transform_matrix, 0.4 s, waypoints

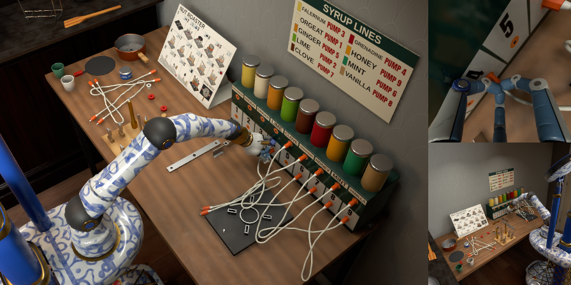R 755 -58 56, 61 -18 -77, -79 -12 -60, 1, tips 0 -4 128, 9 5 134, -9 6 133. Base. Camera -21 -772 1324, 38 53 -76, 81 -59 0
matrix: -0.012 -0.792 0.610 0.755 -0.976 -0.125 -0.181 -0.058 0.219 -0.597 -0.771 0.056; gripper: 0.001; thumb: 0.000 -0.004 0.128; index: 0.009 0.005 0.134; middle: -0.009 0.006 0.133
base: 0.000 0.000 0.000

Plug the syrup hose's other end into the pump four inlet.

matrix: -0.009 -0.789 0.615 0.751 -0.976 -0.127 -0.178 -0.057 0.218 -0.601 -0.769 0.055; gripper: 0.005; thumb: 0.000 0.001 0.123; index: -0.014 -0.007 0.114; middle: 0.013 -0.007 0.114
base: 0.001 0.000 0.000
